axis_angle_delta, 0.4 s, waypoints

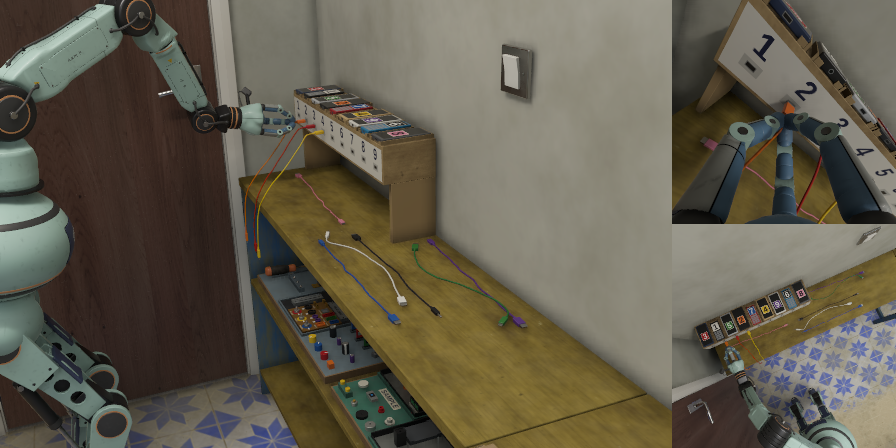R 708 213 938, 98 -1 -21, 4 -97 23, 0, tips 0 -6 148, 4 4 147, -8 5 147. Base. Camera -39 -1736 1460, 38 85 -37, 90 -43 -5

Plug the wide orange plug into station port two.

position: 1.0 -0.1 0.1; rotation: 0.38 -0.80 0.47 0.1; gripper: 0.4; thumb: 0.0 1.6 -0.9; index: -1.5 -1.0 -1.1; middle: 1.5 -1.0 -1.0
base: 0.0 0.0 0.0
